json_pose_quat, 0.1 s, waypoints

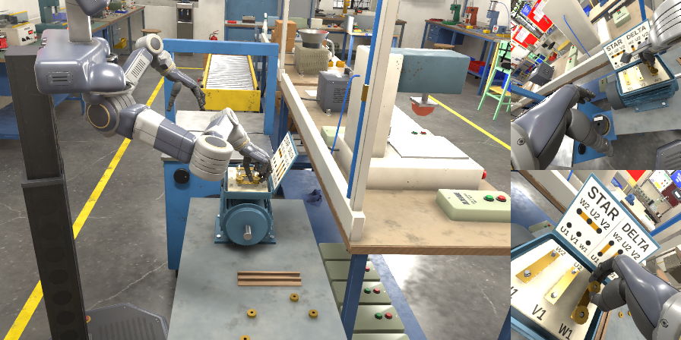R 531 -144 993, 0 1 -100, 98 -18 -1, 16, tips 11 32 123, 25 60 125, 5 66 125, -10 43 56, -22 42 51. L 351 88 1182, 0 0 -100, -100 0 0, 96, tips 15 12 123, 21 -106 124, 4 -106 125, -13 -107 122, -28 -104 102. Base. Camera 10 -1350 1631, 36 83 -42, 93 -37 5
{"right": {"position": [0.531, -0.144, 0.993], "rotation": [0.004, -0.767, -0.642, -0.001], "gripper": 0.016, "thumb": [0.011, 0.032, 0.123], "index": [0.025, 0.060, 0.125], "middle": [0.005, 0.066, 0.125], "ring": [-0.010, 0.043, 0.056], "little": [-0.022, 0.042, 0.051]}, "left": {"position": [0.351, 0.088, 1.182], "rotation": [0.000, 0.707, -0.707, -0.001], "gripper": 0.096, "thumb": [0.015, 0.012, 0.123], "index": [0.021, -0.106, 0.124], "middle": [0.004, -0.106, 0.125], "ring": [-0.013, -0.107, 0.122], "little": [-0.028, -0.104, 0.102]}, "base": [0.000, 0.000, 0.000]}

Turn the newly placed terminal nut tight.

{"right": {"position": [0.531, -0.145, 0.994], "rotation": [0.003, -0.766, -0.643, 0.002], "gripper": 0.001, "thumb": [0.022, 0.052, 0.116], "index": [0.022, 0.052, 0.122], "middle": [0.005, 0.051, 0.119], "ring": [-0.010, 0.042, 0.056]}}
